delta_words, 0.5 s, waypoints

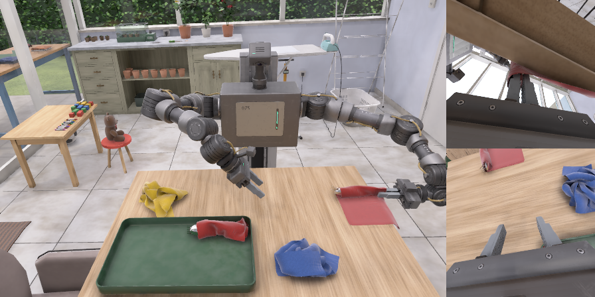R 96 628 870, 68 74 -1, -2 1 -100, 59. L 562 739 965, -100 -5 2, -3 21 -98, 6. Base. Camera 756, -2 48 88, 100 4 0

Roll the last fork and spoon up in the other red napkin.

R right 76 down 5 away 24 tipright 1 open 2 L near 5 tipaway 22 cw 1 tipright 1 close 1
